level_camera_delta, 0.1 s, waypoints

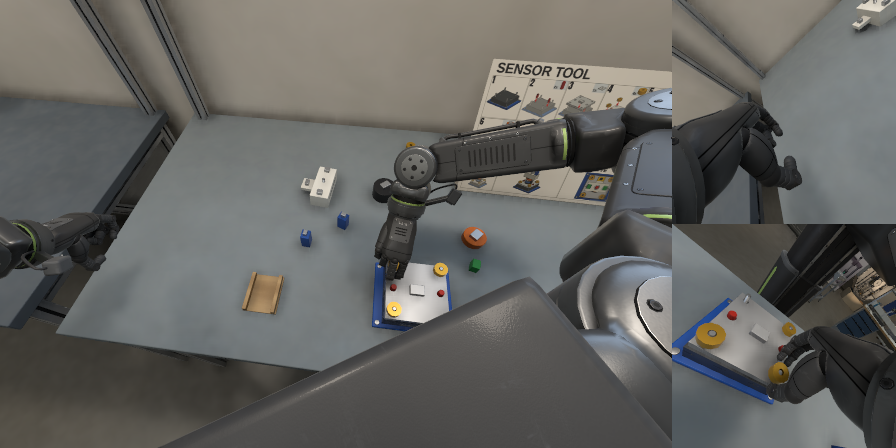R 120 519 239, -1 100 0, -28 0 -96, 34, tips 12 16 104, 20 62 105, 5 62 105, -8 34 55, -18 32 49. L -406 450 235, 0 100 0, -1 0 -100, 20, tips 14 -17 90, 14 -62 92, 5 -36 62, -8 -34 55, -18 -32 50. Base. Head -23 57. Camera 582, 0 84 54, 100 0 0

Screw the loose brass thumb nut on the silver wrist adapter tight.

R500500500500450499501t500500500i500500500m500501500r500500499l500500500 L500500499500500500501t500501501i501500500m500500500r500500500l501500499 B501500500
